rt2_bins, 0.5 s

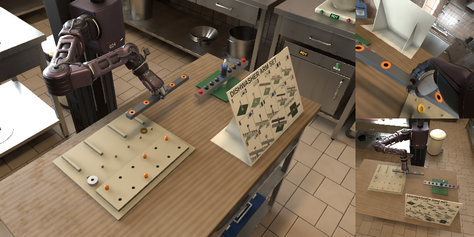R 440 -143 141, 6 22 -97, 99 -17 3, 21, tips 13 23 104, 20 56 105, 5 56 105, -9 35 47, -18 35 43. Base. Camera 987 -953 913, -36 64 -68, 86 51 1

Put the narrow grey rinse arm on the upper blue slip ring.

0 159 212 153 128 128 128 237 128 128 128 128 128 128 128 128 128 128 128 128 128 128 128 128 128 128
